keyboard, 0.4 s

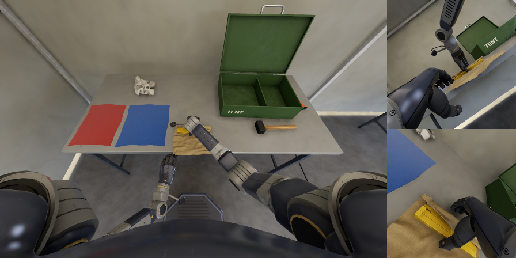R -17 706 463, 0 100 1, 0 -1 100, 84, tips 15 -3 124, 21 96 125, 4 96 125, -13 97 121, -27 97 106. L -105 722 238, 14 65 75, -11 76 -64, 60, tips 15 -9 124, 21 -84 125, 4 -84 125, -13 -85 122, -28 -87 109. Base. Head 0 57. Camera 725, 0 84 54, 100 0 0

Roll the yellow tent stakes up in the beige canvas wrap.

R> d1 r11 s2
